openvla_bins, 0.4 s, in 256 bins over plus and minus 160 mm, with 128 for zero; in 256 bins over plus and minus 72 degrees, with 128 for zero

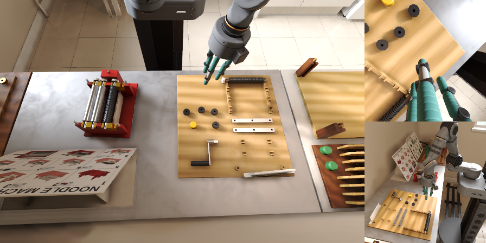R 101 -167 628, -16 37 92, -99 -7 -14, 43. Base. Camera 632, 2 -38 -93

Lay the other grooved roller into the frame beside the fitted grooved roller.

201 108 140 131 123 98 86 128 128 128
